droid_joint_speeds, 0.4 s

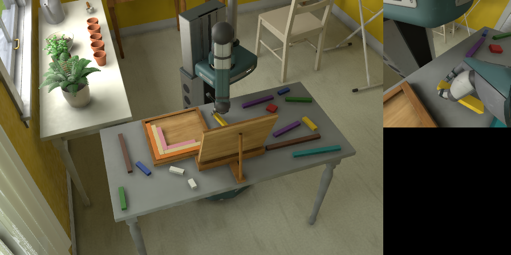R joints 40 39 136 42 -118, 167 -137 802, -54 -24 -81, -6 97 -25, 10, tips 15 29 124, 16 63 125, 7 44 66. Torso joints 620. Base. Camera 1311 -1060 2216, -58 39 -72, 60 80 -5

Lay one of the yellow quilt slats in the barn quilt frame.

[0.73, -0.44, -0.17, 0.27, 0.24, 1.00, 0.003, 0.012, -0.005, 0.002, -0.010, -0.005, 0.000, 0.003, -0.006, 0.000, 0.000, 0.000, 0.000]
